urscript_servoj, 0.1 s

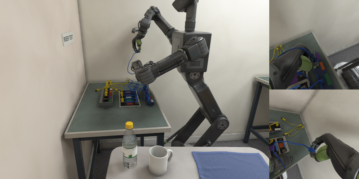R joints 143 37 -119 129 104 -100 125, 345 -214 340, -15 -7 -99, 63 -78 -4, 12, tips 15 34 124, 23 61 125, 6 61 125, -10 43 56, -22 42 51. L joints 65 13 -89 99 86 -52 -1, 288 -133 91, -34 -3 -94, -6 100 -1, 0, tips 15 -35 124, 16 -54 126, 6 -45 63, -10 -42 56, -22 -41 51. Torso joints 457. Base. Camera 427 1213 553, -4 -94 -35, -100 4 -1
servoj([2.4920, 0.6456, -2.0857, 2.2549, 1.8129, -1.7393, 2.1744]) # right
rq_move(223) # right
set_thumb([0.015, 0.034, 0.124]) # right
set_index([0.023, 0.061, 0.125]) # right
set_middle([0.006, 0.061, 0.125]) # right
set_ring([-0.010, 0.043, 0.056]) # right
set_little([-0.022, 0.042, 0.051]) # right
servoj([1.1340, 0.2221, -1.5603, 1.7306, 1.4955, -0.9008, -0.0174]) # left
rq_move(255) # left
set_thumb([0.015, -0.035, 0.124]) # left
set_index([0.016, -0.054, 0.126]) # left
set_middle([0.006, -0.045, 0.063]) # left
set_ring([-0.010, -0.042, 0.056]) # left
set_little([-0.022, -0.041, 0.051]) # left
set_torso([0.457])
set_base([0.000, 0.000, 0.0000])

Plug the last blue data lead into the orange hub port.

servoj([2.4835, 0.6460, -2.0920, 2.2487, 1.8035, -1.7378, 2.1715]) # right
rq_move(255) # right
set_thumb([0.016, 0.048, 0.119]) # right
set_index([0.022, 0.054, 0.123]) # right
set_middle([0.006, 0.054, 0.122]) # right
set_ring([-0.011, 0.043, 0.056]) # right
servoj([1.1298, 0.2295, -1.5554, 1.7148, 1.5093, -0.9043, -0.0472]) # left
rq_move(254) # left
set_thumb([0.016, -0.046, 0.121]) # left
set_index([0.019, -0.042, 0.121]) # left
set_middle([0.006, -0.044, 0.063]) # left
